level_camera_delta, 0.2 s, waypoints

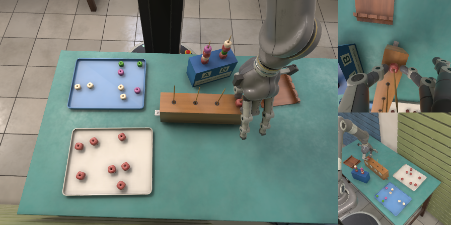R 234 585 270, 1 100 -5, 18 -5 -98, 28, tips 0 -27 175, 30 104 171, 0 24 178, -30 106 171. Base. Camera 1512, 1 93 37, 100 -1 0

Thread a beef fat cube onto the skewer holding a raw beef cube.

R480420500500511500503t500499501i500520486m500502500r500518487 B501500500
